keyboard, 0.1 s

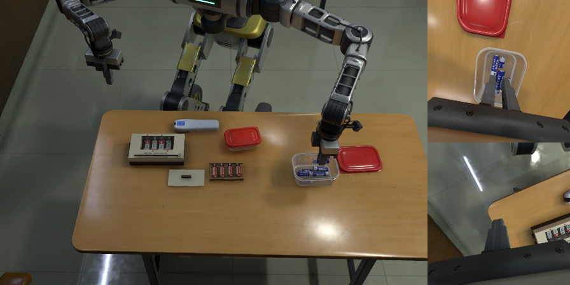R -366 1078 1165, 0 100 0, 98 0 -21, 0. L 320 1150 877, -1 100 0, -1 0 -100, 13. Base. Camera 1755, -1 77 64, 100 1 0

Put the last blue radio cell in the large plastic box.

L> d2 q1 x13
